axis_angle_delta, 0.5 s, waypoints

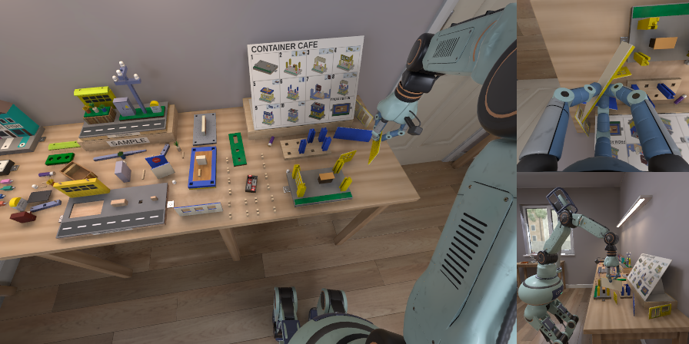R 517 -137 938, -1 -1 -100, 38 93 -1, 1, tips 0 -11 146, 6 4 146, -6 5 145. Base. Camera 45 213 1448, 54 2 -84, 4 -100 0

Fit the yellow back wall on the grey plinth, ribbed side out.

position: -3.0 11.4 -0.1; rotation: -0.01 0.02 -1.00 39.3; gripper: 0.0; thumb: 0.0 1.0 -0.5; index: -0.8 -0.9 -0.6; middle: 1.0 -0.7 -0.6
base: 0.0 0.0 0.0
